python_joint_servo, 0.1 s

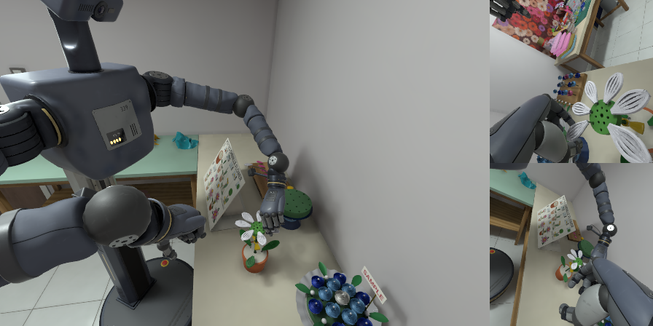R joints 86 62 -84 112 115 -65 -45, 440 -180 404, 0 1 -100, 0 100 1, 17, tips 15 24 124, 16 69 125, 6 43 74, -10 40 66, -21 39 60. L joints 74 39 -98 83 116 -34 -80, 583 96 234, 33 -11 -94, 11 99 -8, 11, tips 15 -28 124, 16 -65 125, 6 -43 70, -10 -41 62, -21 -39 56. Torso joints 873. Base. Camera 664 -407 802, -30 79 -53, 92 38 5
right.servo_j([1.497, 1.089, -1.465, 1.960, 2.002, -1.137, -0.793])
right.gripper.move(0.017)
right.move_thumb(0.015, 0.024, 0.124)
right.move_index(0.016, 0.069, 0.125)
right.move_middle(0.006, 0.043, 0.074)
right.move_ring(-0.010, 0.040, 0.066)
right.move_little(-0.021, 0.039, 0.060)
left.servo_j([1.300, 0.682, -1.716, 1.441, 2.031, -0.597, -1.397])
left.gripper.move(0.011)
left.move_thumb(0.015, -0.028, 0.124)
left.move_index(0.016, -0.065, 0.125)
left.move_middle(0.006, -0.043, 0.070)
left.move_ring(-0.010, -0.041, 0.062)
left.move_little(-0.021, -0.039, 0.056)
torso.move(0.873)
base.move(0.000, 0.000, 0.000)

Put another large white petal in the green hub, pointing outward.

right.move_index(0.015, 0.069, 0.125)
right.move_middle(0.006, 0.044, 0.074)
left.servo_j([1.289, 0.680, -1.712, 1.434, 2.030, -0.594, -1.407])
left.gripper.move(0.008)
left.move_thumb(0.015, -0.030, 0.123)
left.move_index(0.016, -0.062, 0.125)
left.move_middle(0.006, -0.043, 0.071)
